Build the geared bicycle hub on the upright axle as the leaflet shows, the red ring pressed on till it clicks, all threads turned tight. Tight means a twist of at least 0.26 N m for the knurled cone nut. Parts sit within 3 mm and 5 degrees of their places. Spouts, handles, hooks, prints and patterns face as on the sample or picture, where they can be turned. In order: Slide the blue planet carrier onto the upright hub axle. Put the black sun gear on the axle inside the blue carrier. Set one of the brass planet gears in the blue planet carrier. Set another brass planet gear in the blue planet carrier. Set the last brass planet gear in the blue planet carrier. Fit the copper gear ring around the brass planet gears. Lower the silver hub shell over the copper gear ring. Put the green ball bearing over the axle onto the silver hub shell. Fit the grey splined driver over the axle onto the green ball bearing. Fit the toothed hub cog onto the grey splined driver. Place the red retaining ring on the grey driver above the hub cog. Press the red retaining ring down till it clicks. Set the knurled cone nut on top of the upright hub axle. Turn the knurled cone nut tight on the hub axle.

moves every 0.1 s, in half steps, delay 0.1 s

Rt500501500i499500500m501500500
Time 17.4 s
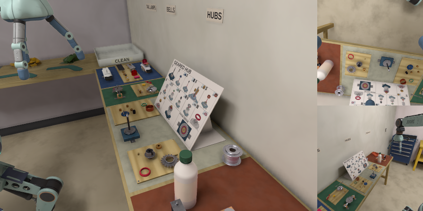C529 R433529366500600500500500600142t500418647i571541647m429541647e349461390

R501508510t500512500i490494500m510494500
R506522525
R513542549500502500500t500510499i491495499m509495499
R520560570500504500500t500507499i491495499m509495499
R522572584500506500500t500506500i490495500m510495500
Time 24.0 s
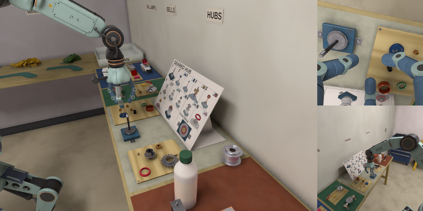C529 R457596436500600500488500599040t500472646i524514647m476514647e385490413

R480552559502472500500
R487540538502486500500
R491528522500494500500
R497512507
hold
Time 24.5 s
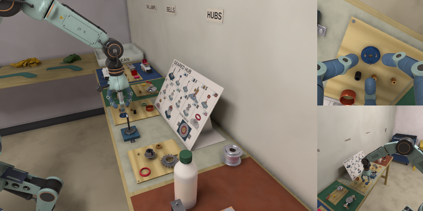C529 R452607448500600500471500596040t500472646i524514647m476514647e387494419

hold
hold
R502518500
R502534502500498500500
R502536502
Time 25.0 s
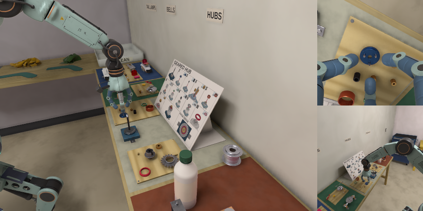C529 R453609448500600500471500596040t500472646i524514647m476514647e388496419

R500528500
R498516498
R500504500
hold
R500500500t500505500i495497500m505497500
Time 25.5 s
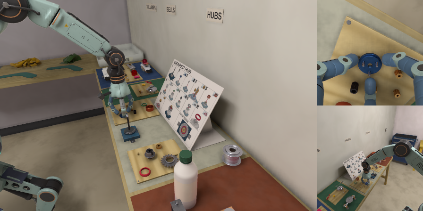C529 R453614448500600500470500595040t500472646i524514647m476514647e389498420

hold
Rt500505500i495497500m505497500
Rt500505500i495497500m505497500
Rt500505500i495497500m505497500
Rt500505500i495497499m505497499
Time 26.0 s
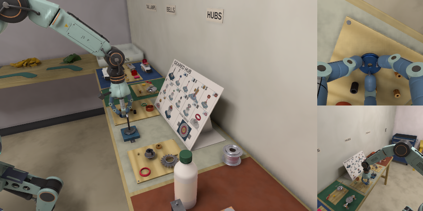C529 R453614448500600500470500595024t500480647i518510647m483510647e389498420

Rt500501500i497499499m503498499
Rt500504498i493496497m507496497
Rt500507496i489494494m511494494
Rt500509495i488493493m513493493
Rt500508496
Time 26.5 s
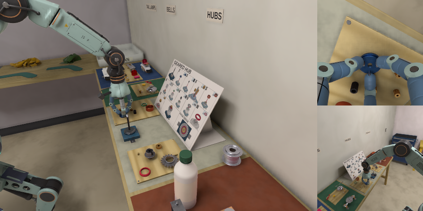C529 R453614448500600500470500595021t500481646i516509646m484509647e389498420

Ri490494495m511494495
hold
hold
R500488500
R502474498
R504454485500504500500
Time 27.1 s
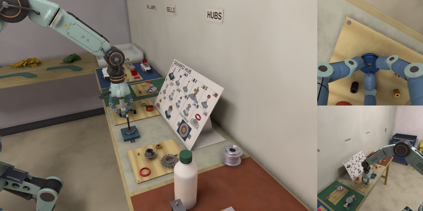C529 R453612448500600500470500595021t500481646i516509646m484509647e389497419

R510438470500512500500
R519428447500520500500
R524428430500526502500
R528434415498530502500
R529442411498530500500
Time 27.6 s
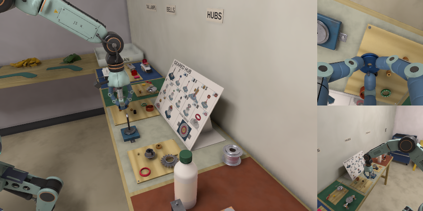C529 R458593432499600500489500599021t500481646i516509646m484509647e385489411

R530454415498526500500
R527466421498520502500
R520486441498512502500
R513500464i491493496
R506504485
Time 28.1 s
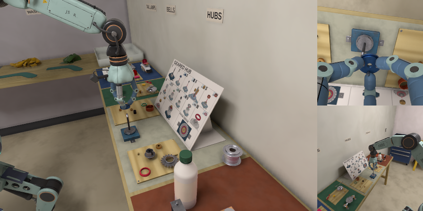C529 R464586415498600499505501600021t500481646i516509646m484509647e386489403

hold
R500500500500500498500
hold
hold
R500510500502502502500
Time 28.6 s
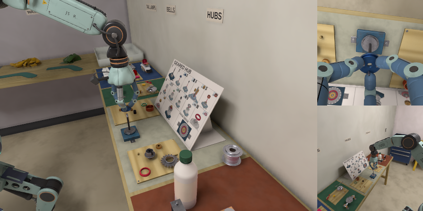C529 R465587414499600499505501600021t500481646i516509647m485509647e386489403

R500520500
R500522500
R500516500
R500514500
R500514500
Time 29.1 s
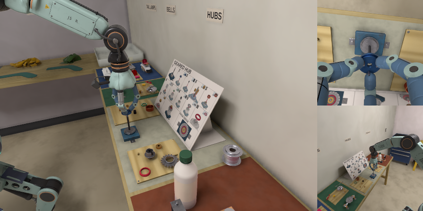C529 R465591414498600500506500600021t500481646i516509647m485509647e388491403

hold
R500508500
hold
hold
R500490500
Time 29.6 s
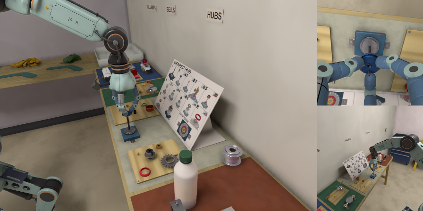C529 R465593414498600500506500600021t500481646i516509647m485509647e388492403

R500476500
R498482500
Ri489494494m510494495
R500500500
hold
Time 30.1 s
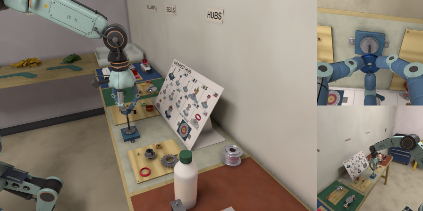C529 R465589414498600500506500600021t500481646i516509646m484509647e387490403

R500500500502502500500
R500506500502506500500
R500510498504508499500i491493495
R502512500
R500512500
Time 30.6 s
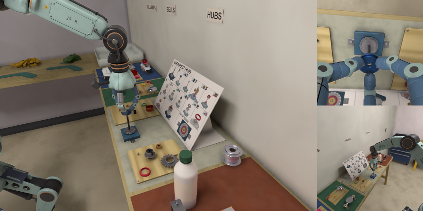C529 R465591414498600502510498599021t500481646i516509646m484509647e388491402

R500508500
R500502500
hold
hold
R500520500
R500544500
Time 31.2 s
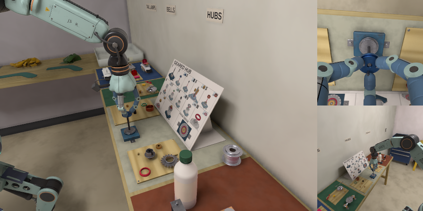C529 R465593414499600502510498599021t500481646i516509646m484509646e389492402

R500564500
R500570500
R500552500
R500532498t500504498i494495496m507497496
R500514498t500501500i498498499m502499499
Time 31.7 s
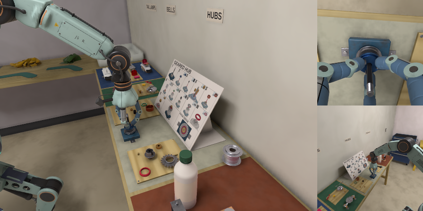C529 R465608414498600503510498599018t500483645i516508646m485508646e393499403

Rt500498501i501500500m498501500
Rt500495501i503502500m496502501
Rt500494500i504503500m495503500
Rt500496500i505503500m494504500
Rt500497500m496503500
